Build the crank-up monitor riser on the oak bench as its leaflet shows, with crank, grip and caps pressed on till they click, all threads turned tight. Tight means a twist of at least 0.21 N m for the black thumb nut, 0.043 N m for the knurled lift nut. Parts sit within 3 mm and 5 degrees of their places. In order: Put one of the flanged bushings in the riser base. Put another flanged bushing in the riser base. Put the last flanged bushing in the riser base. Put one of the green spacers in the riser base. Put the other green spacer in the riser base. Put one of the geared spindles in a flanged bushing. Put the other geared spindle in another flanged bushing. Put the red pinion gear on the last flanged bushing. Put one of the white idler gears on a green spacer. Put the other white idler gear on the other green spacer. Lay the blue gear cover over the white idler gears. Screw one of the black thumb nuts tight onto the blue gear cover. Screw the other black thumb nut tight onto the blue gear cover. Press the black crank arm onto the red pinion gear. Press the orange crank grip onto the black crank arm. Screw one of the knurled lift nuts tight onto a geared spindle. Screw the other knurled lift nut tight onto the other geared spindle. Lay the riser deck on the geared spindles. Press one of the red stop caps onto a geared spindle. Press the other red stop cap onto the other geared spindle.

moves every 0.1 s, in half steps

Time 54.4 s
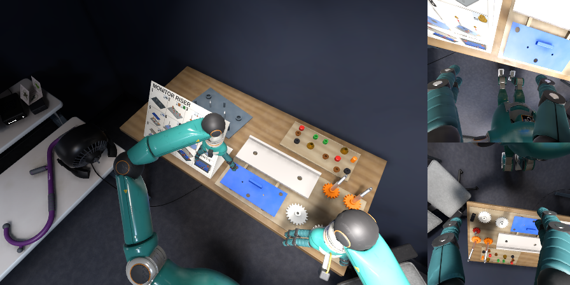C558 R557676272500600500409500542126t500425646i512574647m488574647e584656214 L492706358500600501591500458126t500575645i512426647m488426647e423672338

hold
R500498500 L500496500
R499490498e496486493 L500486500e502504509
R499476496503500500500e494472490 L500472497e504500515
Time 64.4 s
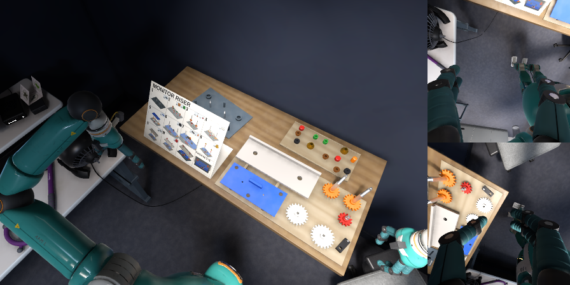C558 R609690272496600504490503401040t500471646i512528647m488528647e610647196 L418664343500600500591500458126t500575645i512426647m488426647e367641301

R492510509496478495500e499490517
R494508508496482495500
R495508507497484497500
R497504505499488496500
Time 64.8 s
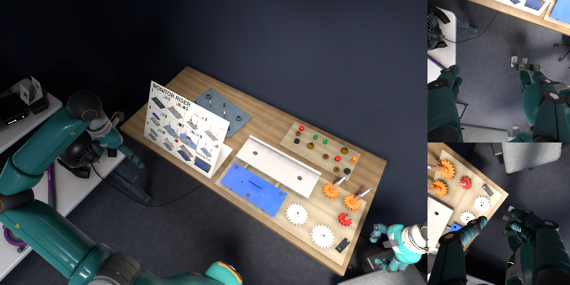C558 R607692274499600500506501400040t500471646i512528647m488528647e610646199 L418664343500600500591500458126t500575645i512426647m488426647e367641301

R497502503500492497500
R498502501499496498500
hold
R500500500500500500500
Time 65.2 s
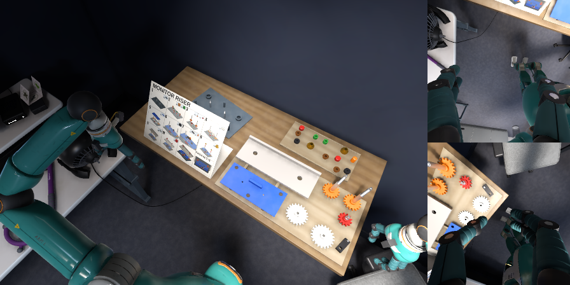C558 R607693274500600500508500400040t500471646i512528647m488528647e610646200 L418664343500600500591500458126t500575645i512426647m488426647e367641301

hold
hold
hold
B504503501
B509507502
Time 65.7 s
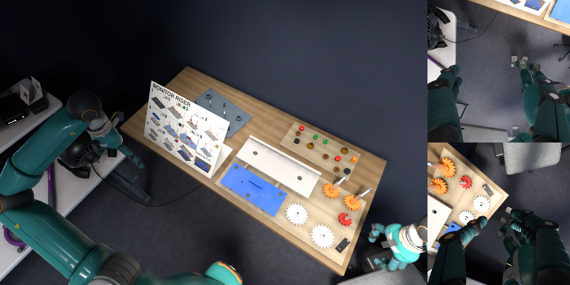C558 R607692274500600500509500400040t500471646i512528647m488528647e610646200 L418664343500600500591500458126t500575645i512426647m488426647e366641302

B514511503
B518515504
B523519505
B527522506
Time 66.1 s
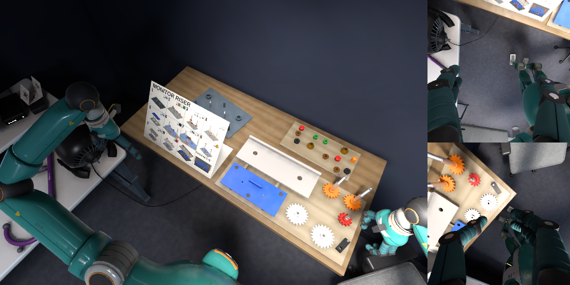C558 R604693285500600500510500400040t500471646i512528647m488528647e608646211 L414664352500600500591500459126t500575645i512426647m488426647e363641310

R500500503 B532525507
B535528508
B538531509
B541534510
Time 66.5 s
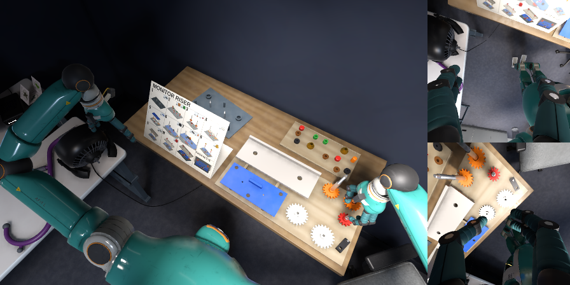C558 R598693307500600500512500401040t500471646i512528647m488528647e603646233 L407664369500600500592500461126t500575645i512426647m488426647e356641326

B544535510
B546537510
B547538510
B547539511
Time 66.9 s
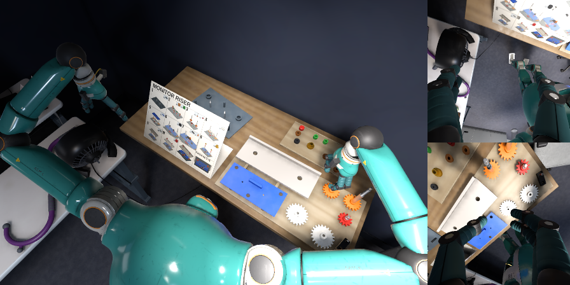C558 R589693335500600500515500401040t500471646i512528647m488528647e596646261 L396664391500600500593500464126t500575645i512426647m488426647e347641346

B549539511
B549539511
B548539511
B546538511
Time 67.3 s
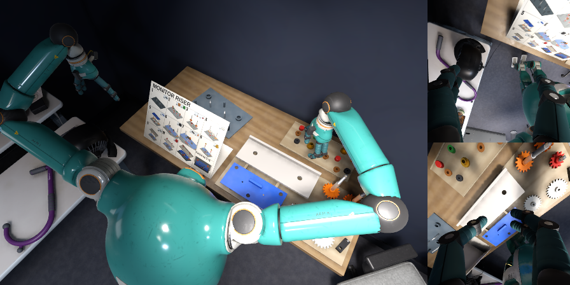C558 R578693365500600500518500402040t500471646i512528647m488528647e588646291 L384664415500600500594500467126t500575645i512426647m488426647e336641368

B544536510
B542534509
B540532509
B538530509
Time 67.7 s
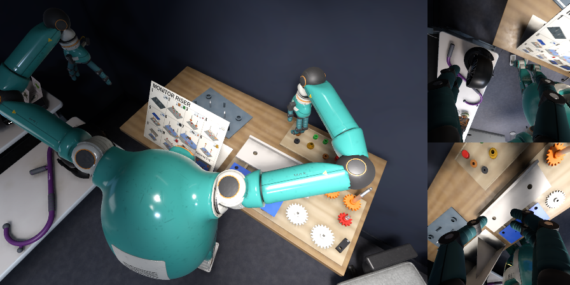C558 R568693391500600500521500402040t500471646i512528647m488528647e580646317 L372664435500600500595500470126t500575645i512426647m488426647e326641387

B534527508
B529524507
B525521506
B521517504
